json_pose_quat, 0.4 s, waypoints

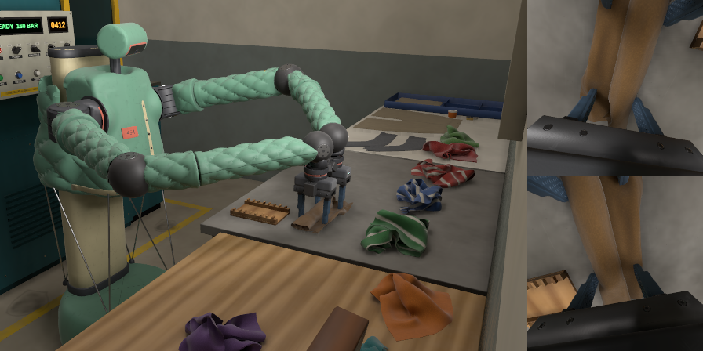R 936 -116 819, -1 0 -100, 100 3 -1, 64. L 932 9 819, 0 1 -100, -100 -4 0, 64. Base. Camera 1478 -1346 1393, -47 82 -32, 86 51 2
{"right": {"position": [0.936, -0.116, 0.819], "rotation": [0.004, -0.695, -0.719, 0.002], "gripper": 0.064}, "left": {"position": [0.932, 0.009, 0.819], "rotation": [0.002, -0.721, 0.693, 0.004], "gripper": 0.064}, "base": [0.000, 0.000, 0.000]}

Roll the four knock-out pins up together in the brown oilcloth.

{"right": {"position": [0.935, -0.117, 0.836], "rotation": [0.004, -0.692, -0.722, 0.002]}, "left": {"position": [0.930, 0.009, 0.836], "rotation": [-0.003, -0.721, 0.693, 0.003]}}
